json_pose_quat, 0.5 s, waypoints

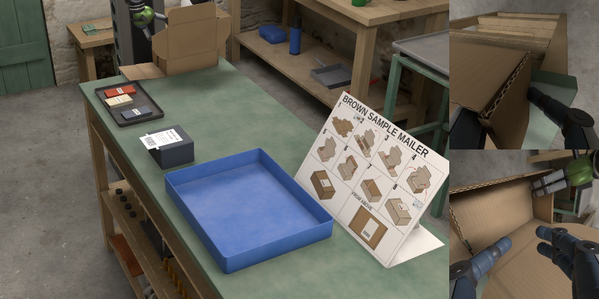R 536 -97 995, 16 71 -69, 2 69 72, 30, tips 0 -24 146, 12 23 147, -12 23 147. L 515 92 876, 32 -30 -90, 8 95 -29, 4, tips 0 11 144, 12 -10 147, -12 -10 147. Base. Camera 2642 -863 1878, -76 37 -54, 44 90 0
{"right": {"position": [0.536, -0.097, 0.995], "rotation": [0.071, 0.043, 0.918, 0.388], "gripper": 0.030, "thumb": [0.000, -0.024, 0.146], "index": [0.012, 0.023, 0.147], "middle": [-0.012, 0.023, 0.147]}, "left": {"position": [0.515, 0.092, 0.876], "rotation": [0.165, 0.013, 0.974, -0.152], "gripper": 0.004, "thumb": [0.000, 0.011, 0.144], "index": [0.012, -0.010, 0.147], "middle": [-0.012, -0.010, 0.147]}, "base": [0.000, 0.000, 0.000]}

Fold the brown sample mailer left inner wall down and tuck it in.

{"right": {"position": [0.516, -0.168, 0.984], "rotation": [0.082, 0.109, 0.914, 0.383], "thumb": [0.000, -0.025, 0.145], "index": [0.012, 0.024, 0.147], "middle": [-0.012, 0.024, 0.147]}, "left": {"position": [0.516, 0.092, 0.872], "rotation": [0.166, 0.019, 0.974, -0.154], "gripper": 0.000, "thumb": [0.000, -0.006, 0.136], "index": [0.012, 0.005, 0.140], "middle": [-0.012, 0.006, 0.139]}}
